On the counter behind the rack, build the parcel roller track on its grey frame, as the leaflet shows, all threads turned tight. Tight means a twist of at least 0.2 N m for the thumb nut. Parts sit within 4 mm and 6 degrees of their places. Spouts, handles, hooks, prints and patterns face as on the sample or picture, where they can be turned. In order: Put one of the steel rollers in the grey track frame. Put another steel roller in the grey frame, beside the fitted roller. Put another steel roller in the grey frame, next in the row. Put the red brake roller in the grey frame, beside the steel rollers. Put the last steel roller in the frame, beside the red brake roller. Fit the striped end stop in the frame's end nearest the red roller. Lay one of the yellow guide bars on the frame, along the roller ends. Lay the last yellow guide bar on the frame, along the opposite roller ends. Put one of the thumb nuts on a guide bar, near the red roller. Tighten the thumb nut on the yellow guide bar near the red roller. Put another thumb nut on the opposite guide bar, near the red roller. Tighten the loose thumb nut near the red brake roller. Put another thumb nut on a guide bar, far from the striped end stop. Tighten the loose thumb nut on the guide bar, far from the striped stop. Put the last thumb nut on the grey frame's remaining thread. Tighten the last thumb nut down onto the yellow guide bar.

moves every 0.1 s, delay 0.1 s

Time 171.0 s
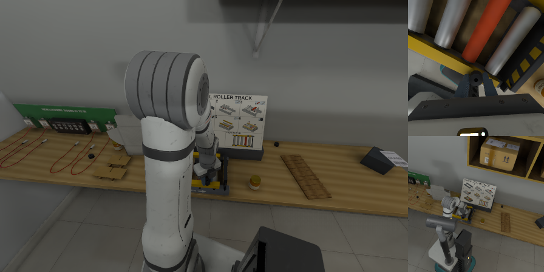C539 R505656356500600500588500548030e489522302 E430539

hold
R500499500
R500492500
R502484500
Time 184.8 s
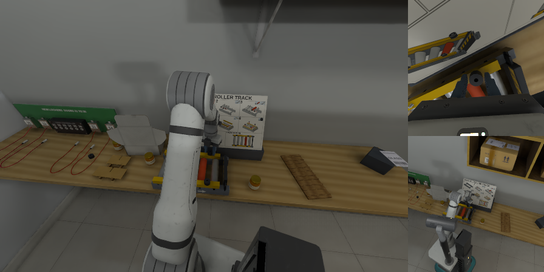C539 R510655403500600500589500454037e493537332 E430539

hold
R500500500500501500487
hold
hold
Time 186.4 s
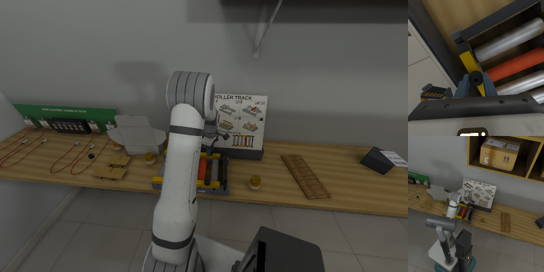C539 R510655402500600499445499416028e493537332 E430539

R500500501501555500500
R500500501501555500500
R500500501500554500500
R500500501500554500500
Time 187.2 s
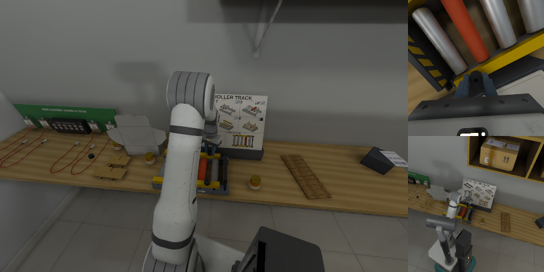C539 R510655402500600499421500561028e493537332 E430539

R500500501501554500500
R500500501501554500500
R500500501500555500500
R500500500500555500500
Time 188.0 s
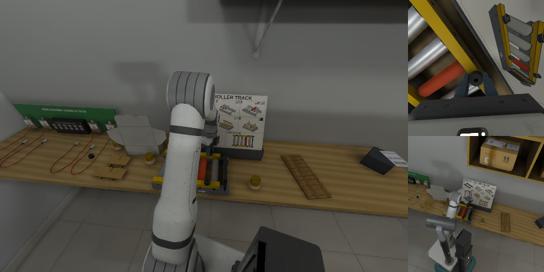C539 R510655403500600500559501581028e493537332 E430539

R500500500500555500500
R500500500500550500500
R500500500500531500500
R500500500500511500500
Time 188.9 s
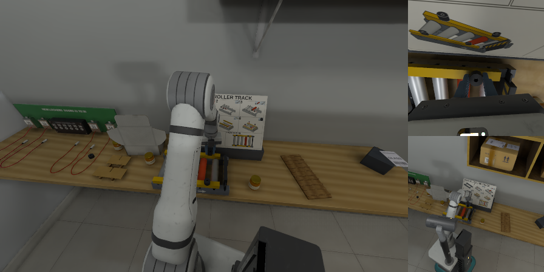C539 R510655403500600500600500504028e494537332 E430539

hold
R500500500500496500500
R500500500500477500500
R500500500500457500500
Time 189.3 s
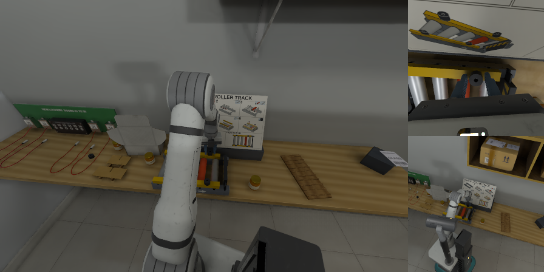C539 R510655403500600500600500507037e494537332 E430539

R500500500500448500500
R500500500500446500500
R500500500500446500500
R500500500500446500500
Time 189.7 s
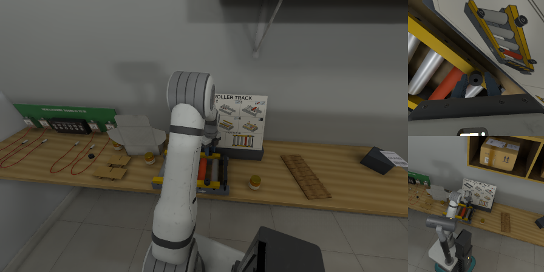C539 R510655403500600500570501571037e494537332 E430539

R500499500500445500500
R500499500500445500500
R500500500500446500500
R500500500500446500500
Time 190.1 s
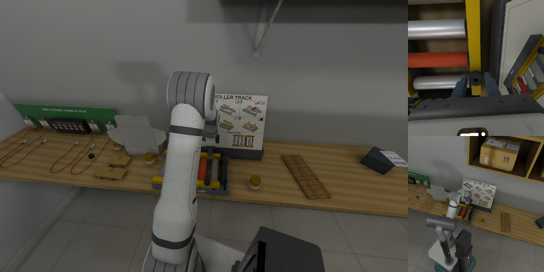C539 R510655403500600500495500600037e494537332 E430539

R500500500500446500500
R500500500500446500500
R500500500500446500500
R500500500500445500500
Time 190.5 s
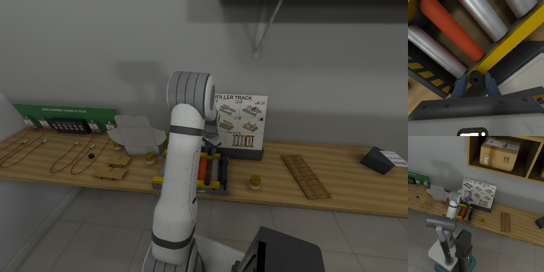C539 R510655403500600500424500565037e494537332 E430539

R500500500500445500500
R500500500500446499500
R500500500500446499500
R500499499500446500500
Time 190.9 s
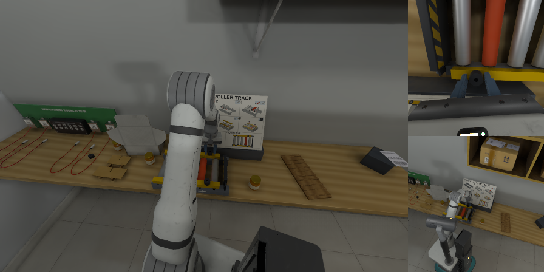C539 R510655403500600500401500488037e493537332 E430539

R500499499500446500500
R500500500500446500500
R499500500500445500500
R500500500500445500500
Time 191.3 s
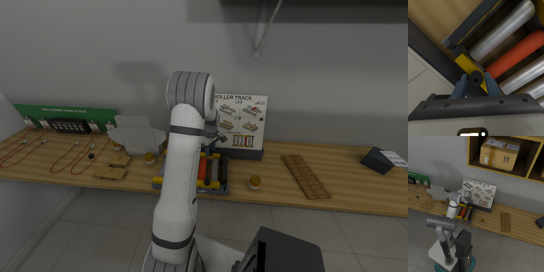C539 R510655403500600500441500419037e493537332 E430539

R500500500500446500500
R500500500500446500500
R500500500500446500500
R500500500500446500500
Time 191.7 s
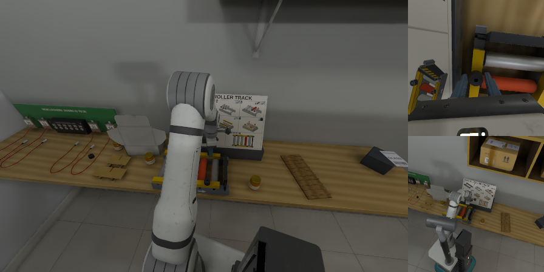C539 R510655402499600500519500402037e494537332 E430539

R500500500500446500500
R500500500500449500500
R500499500500468500500
hold
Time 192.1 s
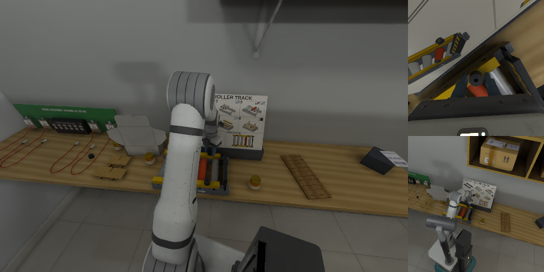C539 R510655402500600499578500438037e494537332 E430539

R500500500501498500500
hold
hold
R500500500500501500487
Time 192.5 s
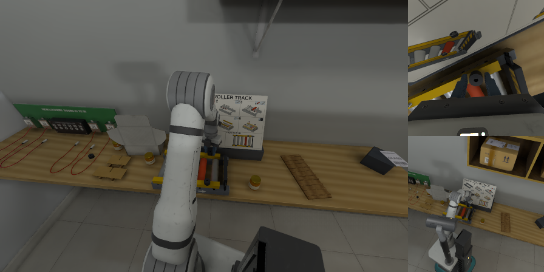C539 R510655402500600500589500454037e494537332 E430539

hold
hold
hold
R500500500500504500500
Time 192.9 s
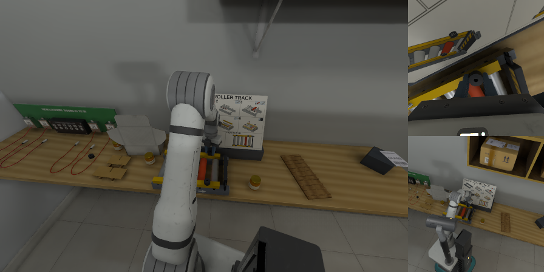C539 R510655402500600500589500454029e494537332 E430539

R500500500500523500495
R500500500500543500500
R500500500500552500500
R500500500500554500500
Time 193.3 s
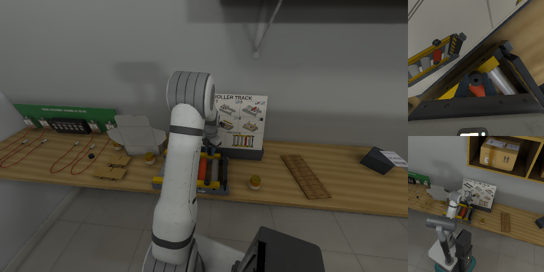C539 R510655403500600500568500427028e493537332 E430539

R500500500500554500500
R500500500500554500500
R500500500500555501500
R500500500500555501500
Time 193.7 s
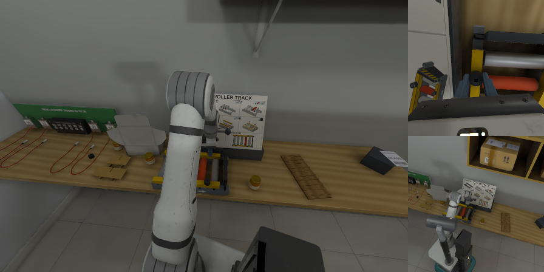C539 R510655402500600500494500400028e493537332 E430539

R500500500500554500500
R500500500500554500500
R500500500500555501500
R500500500500555500500
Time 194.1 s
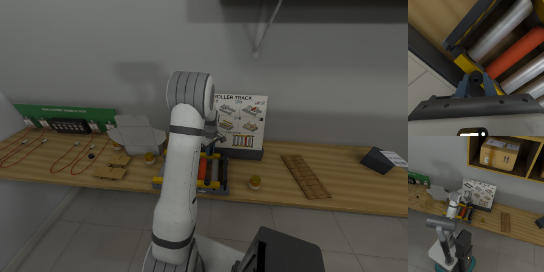C539 R510655402500600499423500437028e493537332 E430539

R500500500500554500500
R500500500501554500500
R500500500501554500500
R500500500501554500500
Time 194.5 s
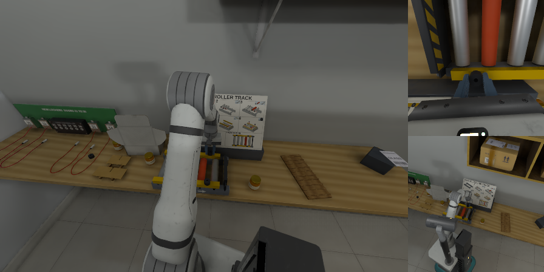C539 R510655402500600499401500514028e493537332 E430539

R500500500501555500500
R500500500501555500500
R500500500501554500500
R500500500501554500500
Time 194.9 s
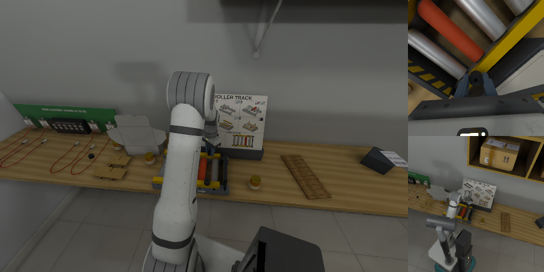C539 R510655402500600499443501582028e493537332 E430539

R500500500501555500500
R500500500501555500500
R500500500501554500500
R500500500501554500500
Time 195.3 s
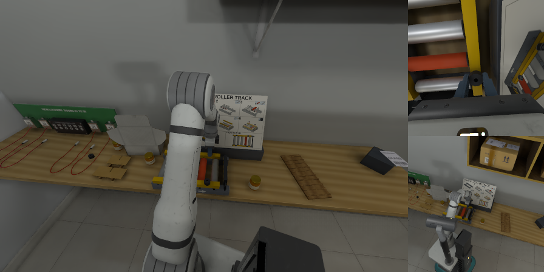C539 R510655402500600499522501598028e494537332 E430539

R500500500500554500500
R500500500500554500500
R500500500500555499500
R500500500500551499500
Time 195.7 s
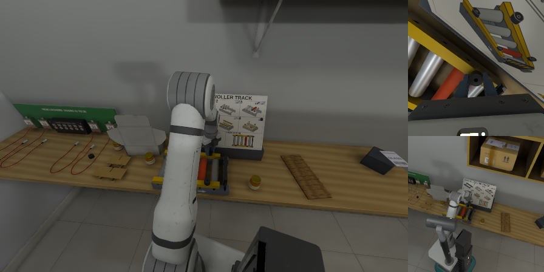C539 R510655402499600499586501551028e494537332 E430539

R500500500500532500500
hold
hold
hold
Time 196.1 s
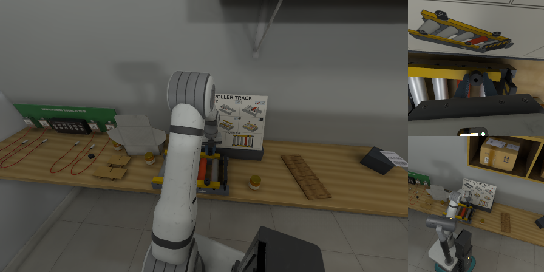C539 R510655403499600500600501504028e494537332 E430539

R500500500500500499510
R500500500500500499509
R500500500500500500500
hold
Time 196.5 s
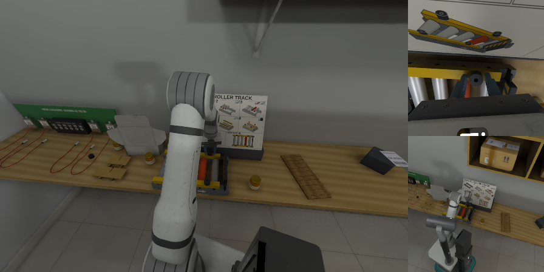C539 R510656403500600500600500504038e493537332 E430539

R500500500500488500500
R500500500500466500500
R500500500500451500500
R500499500500446500500
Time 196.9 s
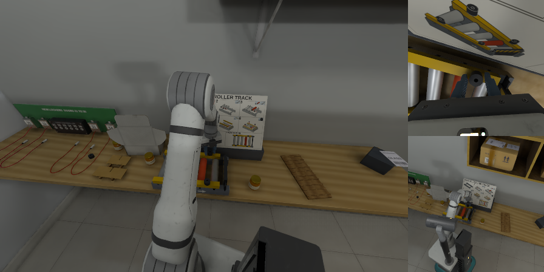C539 R510656403500600500593500537037e494537332 E430539

R500499500500445500500
R500500500500446500500
R500500500500446500500
R500500500500446500500
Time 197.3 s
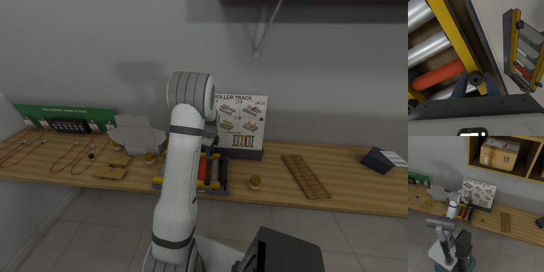C539 R510656403500600500536500593037e494537332 E430539

R500500500500446500500
R500500500500445500500
R500500500500445500500
R500500500500446500500
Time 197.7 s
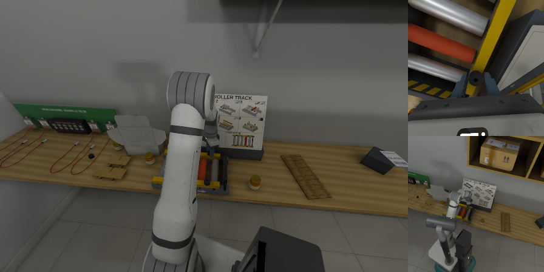C539 R510656403500600500456500590037e494537332 E430539

R500500500500446500500
R500500500500446500500
R500499500500446499500
R500499500500445499500
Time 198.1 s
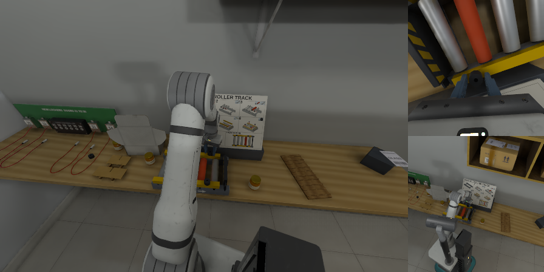C539 R510656403499600500408500539037e494537332 E430539

R500500500500445500500
R500500500500446500500
R500500500500446500500
R500500500500446500500
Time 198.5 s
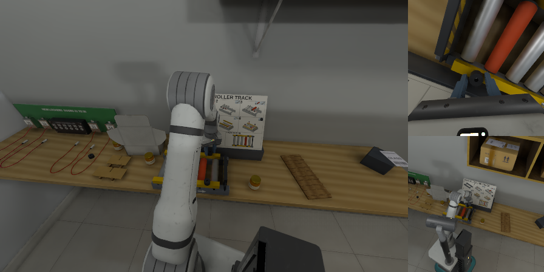C539 R510655403500600500414500450037e493537332 E430539

R500500500500446500500
R500500500500446499500
R500500500500445499500
R500500500500445500500
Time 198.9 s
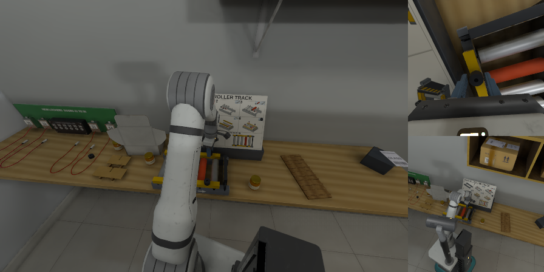C539 R510656403500600500478500402037e493537332 E430539

R500500500500446500500
R500499500500446500500
R499499500500446500500
R500500500500446500500
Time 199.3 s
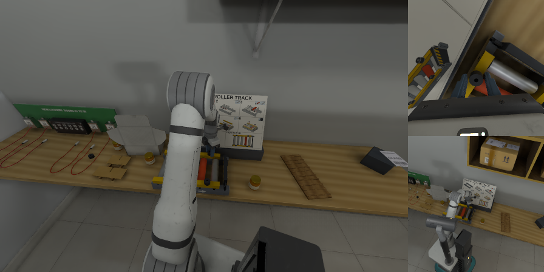C539 R510655403500600500557500418037e494537332 E430539

R500500500500458500500
R500500500500480500500
R500500500500495500500
hold
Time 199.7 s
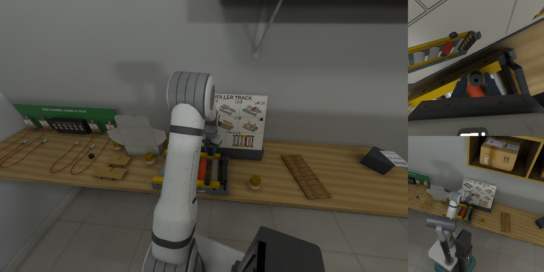C539 R510655403500600500589500454037e494537332 E430539

hold
R500500500500500500487
hold
hold
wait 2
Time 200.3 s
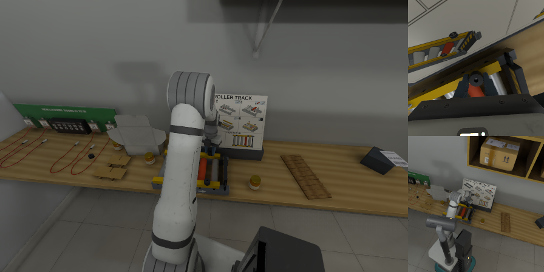C539 R510656403500600500589500454029e494537332 E430539

hold
R500500500500512500495
R500500500500534500500
R500500500500549500500
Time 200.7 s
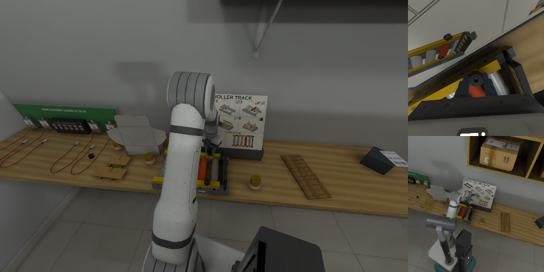C539 R510656403500600500585500448028e494537332 E430539

R500500500500554500500
R499500500500555500500
R499500500500554500500
R499500500500554500500
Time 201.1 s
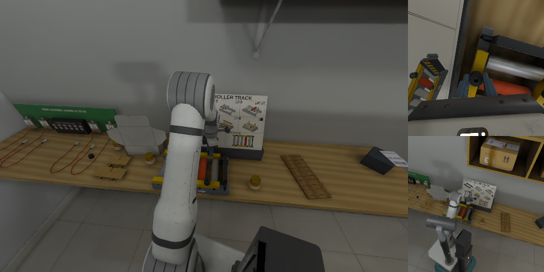C539 R510656403500600500514500401028e493537332 E430539

R499500500500555500500
R499500500500555500500
R499500501500554500500
R499500501500554500500
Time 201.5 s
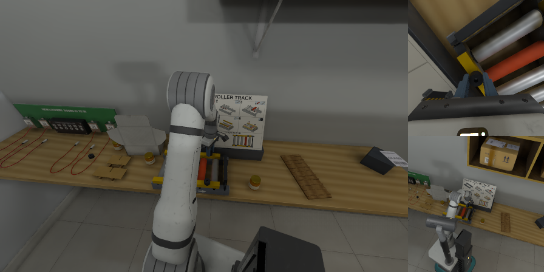C539 R510656402500600499437500423028e493537332 E430539

R499500501500554500500
R500500501500554500500
R500500501500555500500
R500500501500555500500
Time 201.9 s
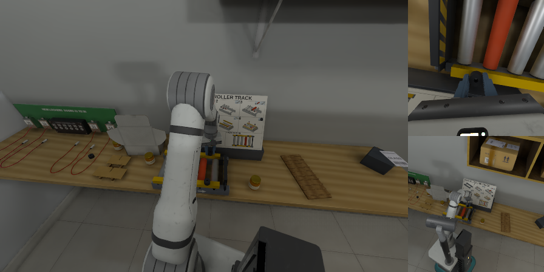C539 R510656402500600499400500493028e494537333 E430539

R500500501501554500500
R500500501501554500500
R500500501500555500500
R500500501500555500500
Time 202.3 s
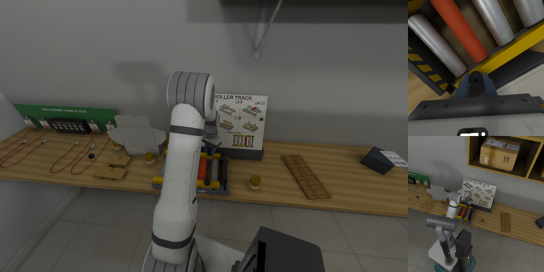C539 R510656402500600499427500569028e494537333 E430539

R501500501501554500500
R501500501500554500500
R501500501500554500500
R501500500500555500500
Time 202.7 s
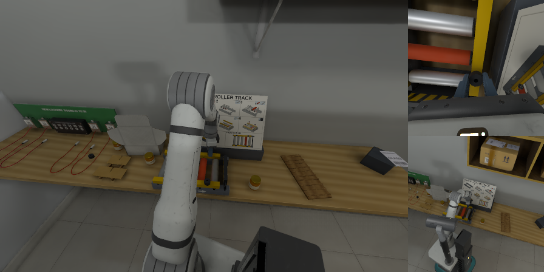C539 R510656403500600499501501600028e494537333 E430539

R501500500500555500500
R501500500500554500500
R501500500500554500500
R501500500500555500500
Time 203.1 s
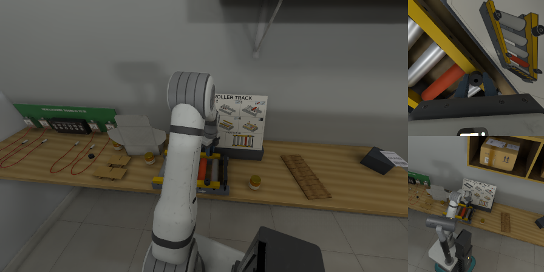C539 R510656403500600499574501567028e494537333 E430539

R500500500500555500500
R500500500500542500500
R500500500500520500500
hold
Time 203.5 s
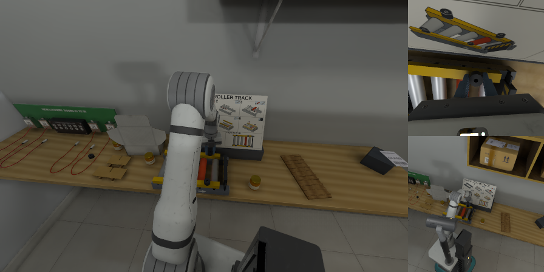C539 R510656403500600500600500506028e494537333 E430539

hold
R500500500500500500510
R500500500500500500509
hold
hold
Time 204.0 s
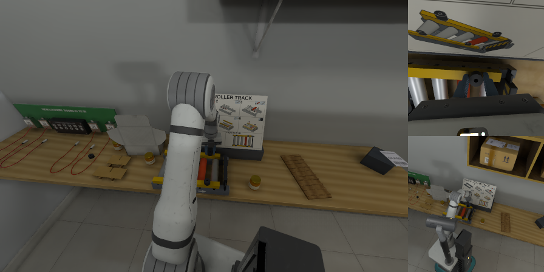C539 R510656403500600500600500504036e494537333 E430539

R500500500500496500500
R500500500500477500500
R500500500500457500500
R500499500500448500500
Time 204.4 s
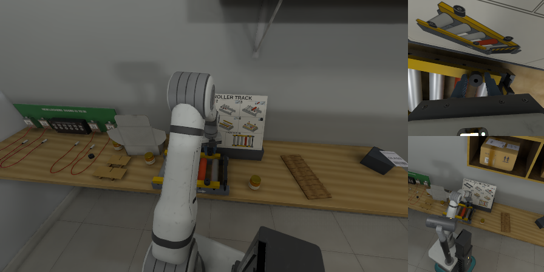C539 R510656403500600500596501528037e494537333 E430539

R500499500500446500500
R500500500500445500500
R500500500500445500500
R500500500500446500500
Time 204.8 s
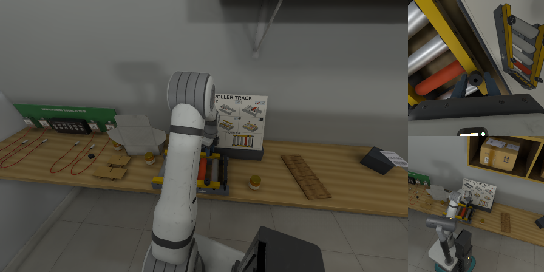C539 R510656403500600499545501589037e494537333 E430539

R500500499500446500500
R500500499500446500500
R500500500500446500500
R500500500500445500500
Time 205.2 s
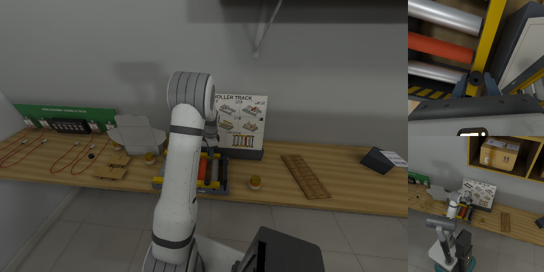C539 R510656402500600500466500594037e494537333 E430539

R500500500500445500500
R500499500500446500500
R500499500500446500500
R500500500500446500500
